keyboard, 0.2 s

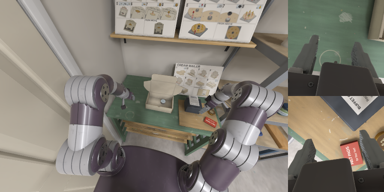R 447 600 405, -13 98 11, 73 2 68, 80. L -114 575 489, 12 87 48, 97 0 -23, 60. Base. Camera 737, 0 75 66, 100 0 0

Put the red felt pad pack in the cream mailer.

R> d50 f4 s29 i2 q6 j1
